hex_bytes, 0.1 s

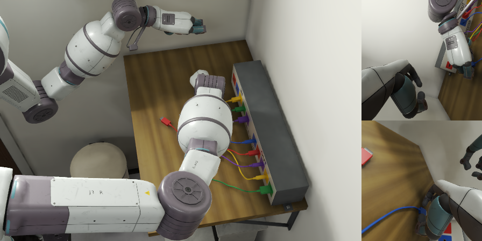R 99 1198 974, 42 88 22, -46 -1 89, 14, tips 24 34 133, 26 83 135, 9 54 93. L 34 1025 1110, 47 72 51, -88 36 30, 5, tips 24 -40 133, 27 -77 135, 9 -54 93. Base. Camera 1205, -1 81 59, 100 1 0

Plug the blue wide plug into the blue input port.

7FD8057FF79280773DE2A800800800800800800800800800800800800800800800F47800800800800800800800800800800800800
